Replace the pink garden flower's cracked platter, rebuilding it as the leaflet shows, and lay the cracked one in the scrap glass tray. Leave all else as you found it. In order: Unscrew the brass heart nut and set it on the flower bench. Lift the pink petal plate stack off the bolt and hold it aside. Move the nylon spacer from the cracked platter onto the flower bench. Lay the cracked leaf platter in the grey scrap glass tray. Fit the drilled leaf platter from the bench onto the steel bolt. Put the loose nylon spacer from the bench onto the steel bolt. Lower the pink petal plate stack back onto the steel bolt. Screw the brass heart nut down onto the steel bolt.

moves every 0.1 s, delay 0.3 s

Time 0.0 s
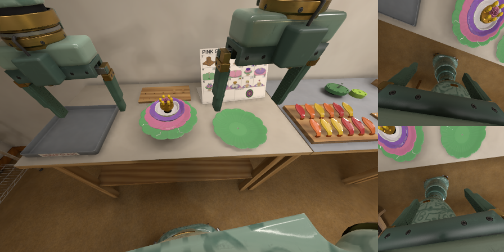C549 R527539298500600500599500515110e595505300 L447548302500600500599500516110e385505267

hold
R500496499 L500496499
R500489498e501487495 L500488499e501488496
R500481498e502477492 L501480498501500500500e502479494
R500476498501500500500e502473491 L501476498e503474494
R501479499e501477494 L500480499500500500500e502477495
R500486501500500500500e501483496 L499487501e502483497
R499495502e501492498
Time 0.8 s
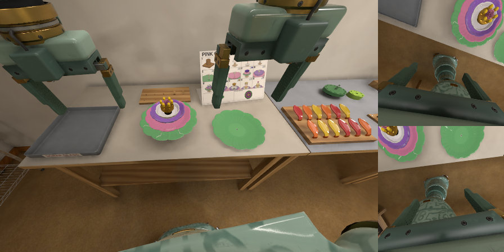C549 R526538300500600500599500515110e595503299 L447546304500600500599500516110e386504267

L500500501
R500500500
hold
hold
B500499501
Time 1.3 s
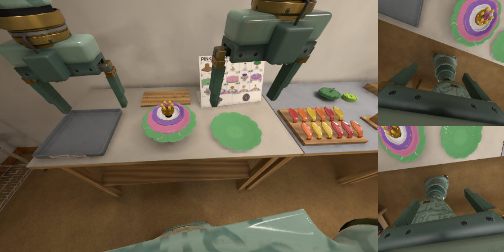C549 R526539301500600500599500515110e595503300 L446548306500600500599500516110e386504268

B499492505
B497481511
B495470518
B494461523
B494455527
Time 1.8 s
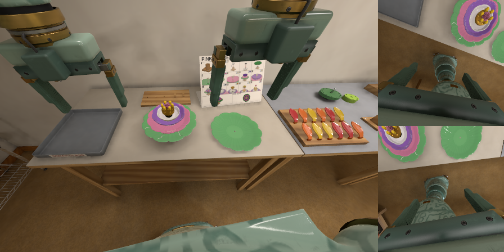C549 R526539301500600500599500515110e597503300 L446548306501600500599499516110e387504268

R501500500 B493454528
B494456527
B494462523
B496470518
B497482511
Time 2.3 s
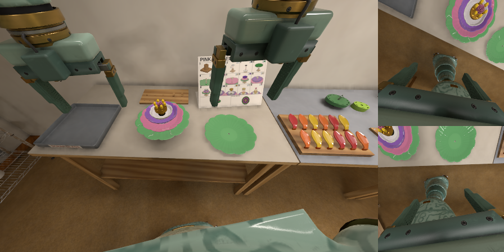C549 R526539301499600500599501515110e594503299 L446548306500600500599500516110e384504269

hold
hold
hold
hold
hold
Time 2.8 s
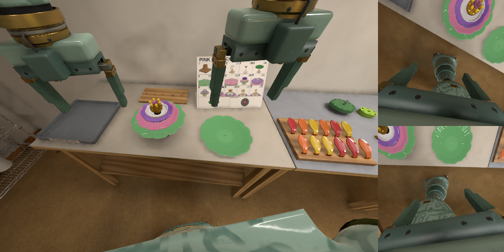C549 R526539301499600500599501515110e595503300 L446548306500600500599500516110e386504268

hold
R498500499
R496500497498502502500
R495501495496503504500e502504501
R493502494495505506500e503505501
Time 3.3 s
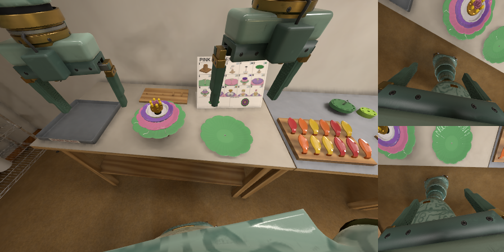C549 R526539301500600500599500515110e595503300 L446548306500600500599500516110e386504268

R489502491493506507500e503505501
R485501488490508509500e503507502
R482499486487511511500e504510503
R480497484485514512500e505511503
R478494481481516513500e505513503
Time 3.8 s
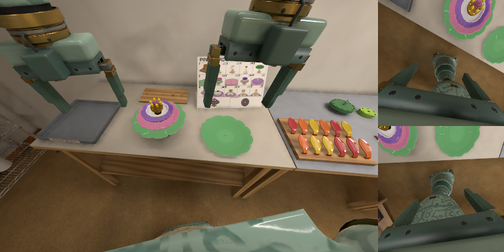C549 R522540298490599491599510507110e596505300 L446548306500600500599500516110e386504268

R475489479477518514500e506515503
R473483479473520514500e506516503
R472476480468523514500e506516502
R471469482462525513500e507518502
R472461487457527512500e508519501
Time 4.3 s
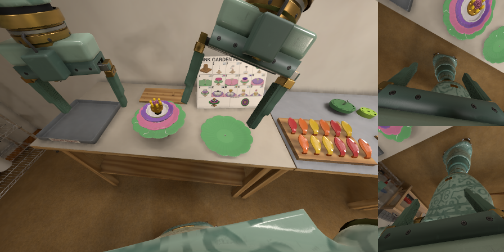C549 R509536288460584464590529468110e599512302 L446548306500600500599500516110e386504268

R474453495452528510500e509519500
R477447504446527508500e509521500
R481444516441526506500
R485444530435525505500
R491447544431523504500
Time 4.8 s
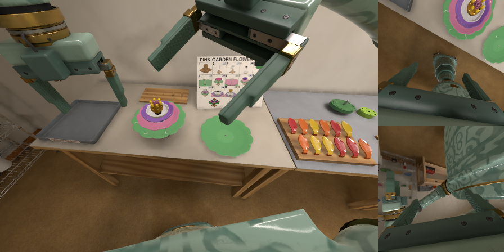C549 R496518284427541446561503421110e602519303 L446548306500600500599500516110e386504268

R498454557427521503500
R505465569425518504500
R511480578424515505500
R515497580422513506500
R516510574423509507500
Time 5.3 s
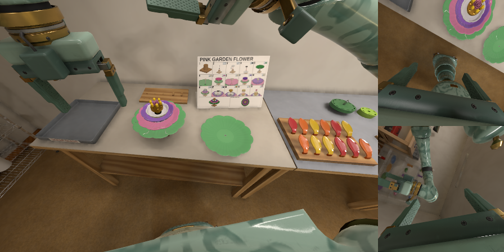C549 R492491309406475478532413463110e607530301 L446547306500600500599500516110e386504268

R514520562426505509500
R512527551429503511500e499515500
R510535542431502511500e501513499
R510540535433502512500e501512499
R508547526437502511500
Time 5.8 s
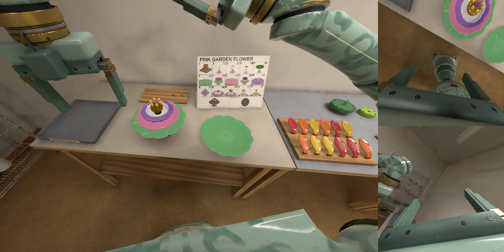C549 R498495341410469531544436563110e610537299 L446547306500600500599500516110e386504268

R507548517440504510500
R507548509444505509500e500508499
R507547501448505507500e500509499
R506545496452505506500e500508499
R505541492456505505500e500506499
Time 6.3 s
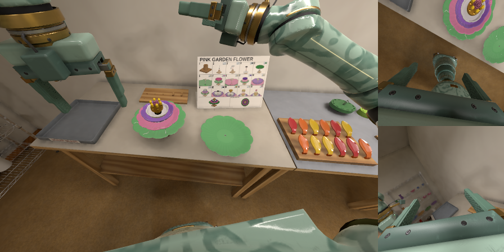C549 R504521355417506556552546572110e610544299 L446548306500600500599500516110e386504268

R505537488460505503500e500506499
R505532486465505502500e501505499
R505527486470505501500e501504499
R504522487475504500500e501504499
R504517488480503500500e499503500
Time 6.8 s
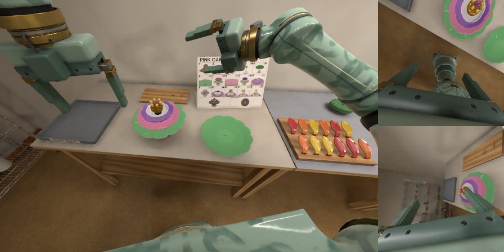C549 R507540352420537548550584518110e611548298 L446548306500600500599500516110e386504268

R503514489484503500500e499503500
R502510492489502499500e500502500
R501505495494501499500
R501502498497500500500
R500500499499500500500
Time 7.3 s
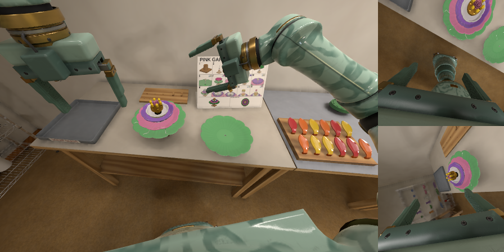C549 R509550345423552536549585481110e611549298 L446548306500600500599500516110e386504268

hold
hold
hold
hold
hold
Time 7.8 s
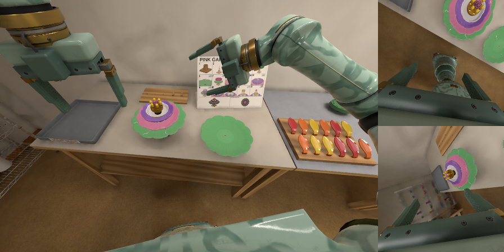C549 R509551345423554534549584478110e611549298 L446548306500600500599500516110e386504268

R500499499
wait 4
L502501499499499499500
L504502499498497498500
L507504499497496496500
L509505498496494495500e500504503
L512506497494492493500e501503503
L515506497493490492500e501504504
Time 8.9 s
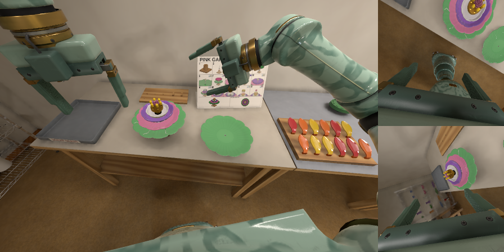C549 R509551345423554534549584478110e611549298 L447548306502600498598498519110e386505269

L518507497491488491500e501509507
L520507496489486490500e501510507
L523507496487484489500e501512508
L525506497485482488500e502511508
L528505497482480487500e501513508
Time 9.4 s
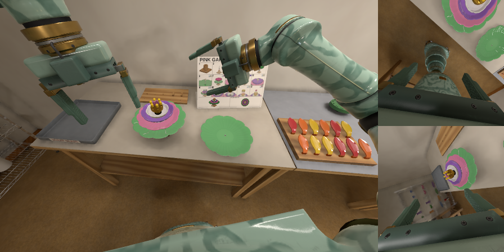C549 R509551345423554534549584478110e611549298 L455552304517598487593489536110e387508271

L530503498480477487500e500516508
L532500499477475487500e501518509
L533498502473473487500e502518509
L534496506469470487500e501520508
L534493511465469488500e501522508
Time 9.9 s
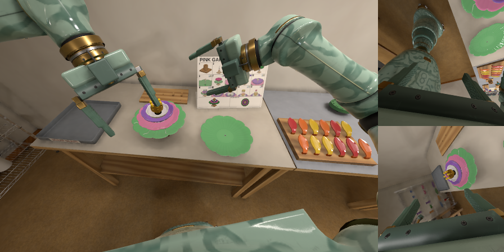C549 R509551345423554534549584478110e611549298 L471555303548582468567490574110e388516277

L532491515461468488500e503523509
L531490522457467488500e503524508
L528490530452467489500
L524491539448467488500
L519489549445466486500
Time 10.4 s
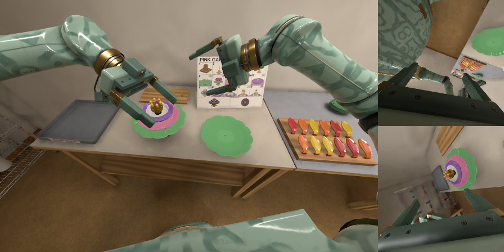C549 R509551345423554534549584478110e611549298 L486552309579549462525531592110e389524280

L513482557447467483500e503524504
L506472563453469480500e503518503
L497462567462470477500e504514503
L488454568469471476500e503511501
L479453566471472476500e503509501
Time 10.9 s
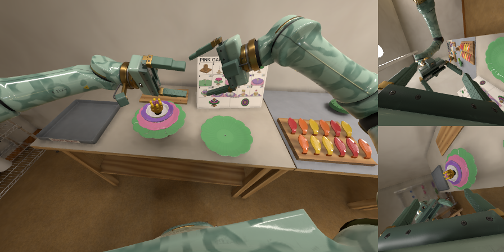C549 R509551344423554534549584478110e611549298 L497543336600498498502596528110e392539284

L471460563469474477500e503508502
L466471559467476478500e503508502
L464483553464479479500e503508502
L466494545462483479500
L470504535461488480500e504509502
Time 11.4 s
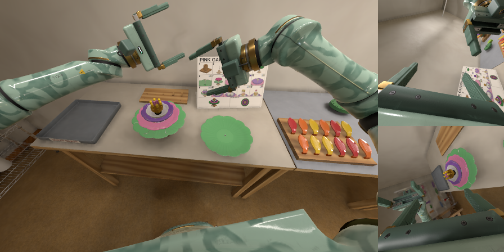C549 R509551345423554534549584478110e611549298 L487525366585475547535593486110e394542286

L475512525460492481500e504508502
L482516514460497482500e504508502
L490519503460501483500e505509502
L499519494463506486500e506506503
L508519489471510498500e510501506
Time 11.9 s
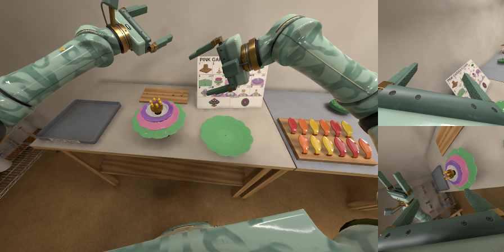C549 R509551344423554534549584478110e611549298 L471527386563498577571542443110e396546287

L513521490487515517500e518495512
L514522496505519534500e525490515
L510523501516522542500e527486515
L505524503520523545500e527484514
L500523502519525544500e527485511
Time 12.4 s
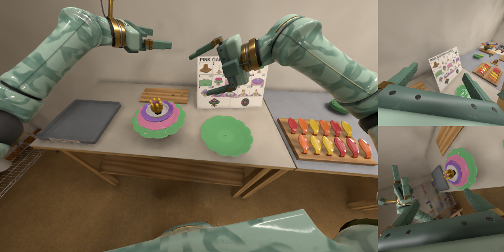C549 R509551345423554535549584478110e611549298 L474537383572529562560519422110e401547289

L497522499517527541500e527485511
L495520496515530539500e527484509
L493519494513531537500e526485507
L492516491511532534500e525486506
L492514489509533531500
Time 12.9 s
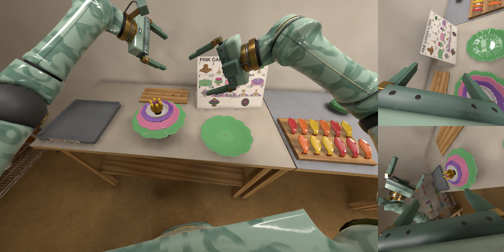C549 R509551344423554534549584478110e611549298 L475549383561565546487565425110e415540296

L491512488507534528500
L491510487504533525500
L490509487503532523500
L490507487502531521500
L490505487500530519500
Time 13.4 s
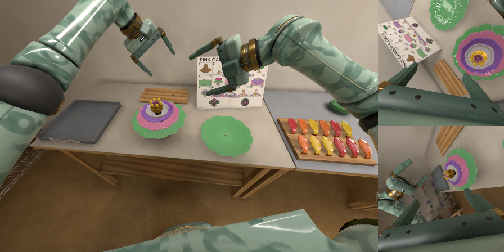C549 R509551345423554534549584478110e611549298 L471557378540588527419547466110e427533299

L490503487499528517500
L491502488498526514500
L491501489497523512500
L493500489497521511500
L493499491497518509500
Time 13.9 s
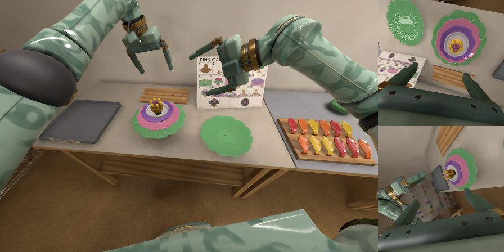C549 R509551345423554534549584478110e611549298 L466560372518598512403516517110e437528299

L494499492497516508500
L495499493498513506500
L496499495498510505500
L496500496498507503500
L499499497499504502500
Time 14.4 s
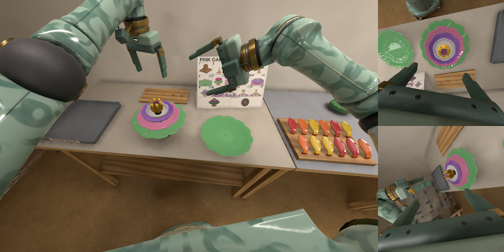C549 R509551345423554534549584478110e611549298 L462560367504600502413502549110e444524298

hold
hold
L499500499500500500500
hold
hold
